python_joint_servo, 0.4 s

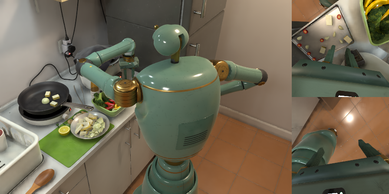R joints -16 74 -37 136 50 -77 85, 182 -321 711, 0 0 -100, 0 -100 0, 110. L joints 97 26 -83 104 130 -119 -72, 459 80 980, -1 1 -100, 18 98 0, 33. Torso joints 288. Base. Camera -798 551 1869, 71 -33 -61, -41 -91 1
right.servo_j([-0.282, 1.293, -0.644, 2.376, 0.877, -1.341, 1.477])
right.gripper.move(0.110)
left.servo_j([1.698, 0.455, -1.456, 1.816, 2.274, -2.075, -1.262])
left.gripper.move(0.033)
torso.move(0.288)
base.move(0.000, 0.000, 0.000)

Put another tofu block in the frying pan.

right.servo_j([-0.282, 1.294, -0.644, 2.376, 0.877, -1.339, 1.476])
left.servo_j([1.574, 0.197, -1.417, 1.478, 2.105, -2.067, -1.523])
